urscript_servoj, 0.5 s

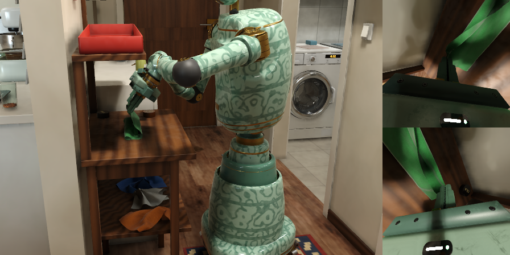R joints 31 1 -30 118 127 128 86, 523 -90 885, 61 2 -79, 77 -24 59, 2. L joints 88 34 -93 119 70 -103 46, 529 104 901, 61 0 -79, -76 -25 -59, 2. Torso joints 269. Base. Camera 567 1635 1324, -17 -93 -31, -98 18 0
servoj([0.5367, 0.0104, -0.5273, 2.0669, 2.2201, 2.2323, 1.4997]) # right
rq_move(251) # right
servoj([1.5333, 0.5847, -1.6193, 2.0811, 1.2220, -1.7900, 0.7980]) # left
rq_move(251) # left
set_torso([0.269])
set_base([0.000, 0.000, 0.0000])

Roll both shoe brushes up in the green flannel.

servoj([0.5942, -0.0937, -0.4152, 1.8629, 2.2232, 2.2264, 1.6692]) # right
servoj([1.4843, 0.5404, -1.5545, 1.8640, 1.2952, -1.6795, 0.8558]) # left
rq_move(255) # left
